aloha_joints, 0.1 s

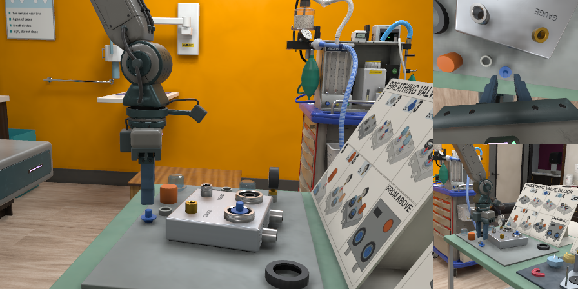R joints 4 28 -1 124 1 28 -18, 467 -37 61, 0 0 -100, 20 -98 0, 30. Torso joints 564. Base. Camera 642 -716 290, -8 98 -20, 100 9 3
[0.069, 0.480, -0.023, 2.166, 0.014, 0.495, -0.306, 0.28, 0.564, 0.000, 0.000, 0.000]

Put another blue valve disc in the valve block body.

[0.069, 0.488, -0.023, 2.166, 0.014, 0.488, -0.307, 0.28, 0.564, 0.000, 0.000, 0.000]
